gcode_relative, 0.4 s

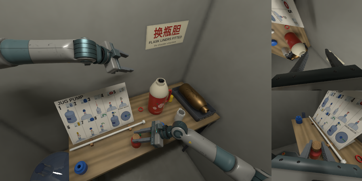R 418 43 91, 2 82 -58, 100 -3 0, 40. L 667 111 433, 69 -43 -57, 72 42 56, 76. Base. Camera 136 10 766, 70 8 -71, 12 -99 0

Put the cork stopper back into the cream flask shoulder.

T1 G91 G1 X2.9 Y-1.6 Z43.2 A0.0 B0.2 C-1.5 S0.1
